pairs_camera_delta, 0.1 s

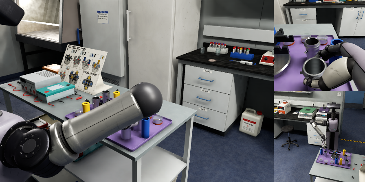R -50 142 1073, -35 36 87, 89 -17 43, 40, tips 13 13 105, 20 65 105, 5 66 105, -8 34 49. Base. Camera 627, 0 -93 -38

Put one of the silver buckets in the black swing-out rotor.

position x=-13 y=-45 z=-3 rotation rx=+0.0 ry=-0.7 rz=-0.5 grip=-15 thumb thumb_x=+0 thumb_y=+11 thumb_z=-2 index index_x=-1 index_y=-5 index_z=-1 middle middle_x=+0 middle_y=-7 middle_z=-1 ring ring_x=+0 ring_y=+1 ring_z=-2
